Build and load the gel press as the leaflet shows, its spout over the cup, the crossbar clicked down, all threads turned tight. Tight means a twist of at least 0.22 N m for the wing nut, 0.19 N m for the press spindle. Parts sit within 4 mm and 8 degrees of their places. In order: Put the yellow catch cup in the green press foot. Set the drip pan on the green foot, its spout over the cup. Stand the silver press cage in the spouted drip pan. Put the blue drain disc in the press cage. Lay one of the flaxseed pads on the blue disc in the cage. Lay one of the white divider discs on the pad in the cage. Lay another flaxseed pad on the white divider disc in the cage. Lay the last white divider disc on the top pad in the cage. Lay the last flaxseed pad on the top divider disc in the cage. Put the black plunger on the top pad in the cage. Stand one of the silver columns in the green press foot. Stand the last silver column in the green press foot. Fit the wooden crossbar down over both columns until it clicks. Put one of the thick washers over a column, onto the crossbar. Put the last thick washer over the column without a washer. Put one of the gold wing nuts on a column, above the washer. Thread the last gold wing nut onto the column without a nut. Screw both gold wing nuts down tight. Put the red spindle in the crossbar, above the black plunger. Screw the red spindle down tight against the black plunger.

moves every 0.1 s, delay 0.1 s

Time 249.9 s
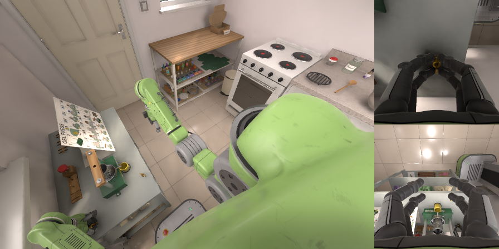C553 R458650363500600500561500421049t518467647i518533647m482533647r482467647e504614307 L383705248500600500558500418002t518508647i518490647m482490647r482511646e452642214

Lt500499500i500501500m500505500r500495500
L501500499t500500499i500500499m500501500r500498500
Lt500490495i500514494m500512494r500488495
Lt500481491i500525487m500523487r500477488
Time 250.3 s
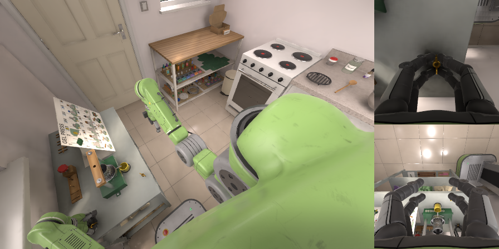C553 R458650363500600500561500421049t518467647i518533647m482533647r482467647e504614307 L383705248500600500558500418000t518507647i518491647m482492647r482509647e452642214

L500499499t500476487i500533480m500531480r500470481
hold
hold
L501499500
L501497500
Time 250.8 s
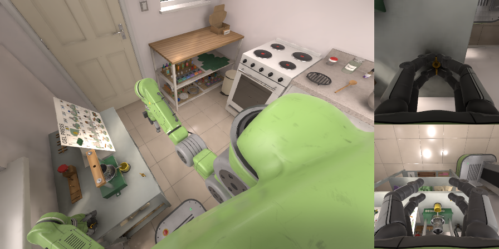C553 R458650363500600500561500421049t518467647i518533647m482533647r482467647e504614307 L383705248500600500558500418000t518505646i518492646m482493646r482507646e452642214

L501488500
L500475502500498500500
L498461512500493500500
L495450523499486500500
